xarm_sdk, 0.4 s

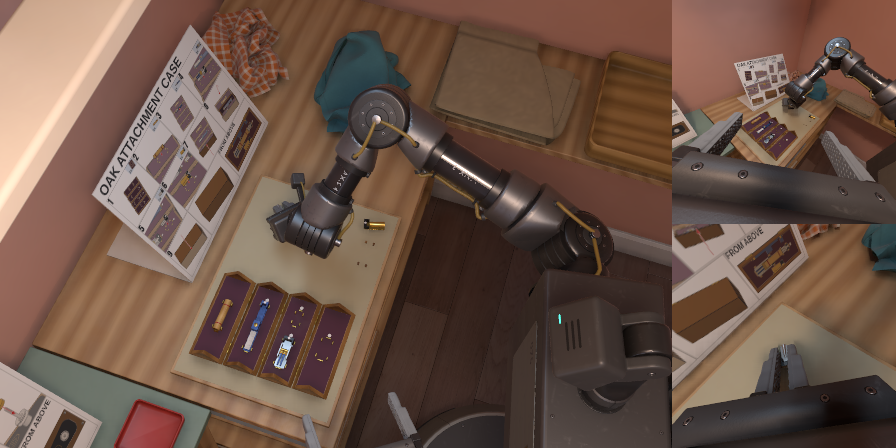R 592 -416 37, 46 -55 -69, -77 -64 0, 11. L 387 90 409, 42 -83 -37, -90 -42 -8, 110. Camera 381 379 1461, 6 -48 -88, -99 -15 2
right.set_servo_cartesian([592.0, -415.7, 37.1, -180.0, -46.1, -50.3])
right.set_gripper_position(86)
left.set_servo_cartesian([387.2, 89.9, 408.8, -167.6, -68.0, -76.6])
left.set_gripper_position(850)

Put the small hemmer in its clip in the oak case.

right.set_servo_cartesian([585.1, -399.3, 80.8, -180.0, -45.4, -41.1])
right.set_gripper_position(0)
left.set_servo_cartesian([386.8, 90.0, 409.0, -167.5, -68.0, -76.6])
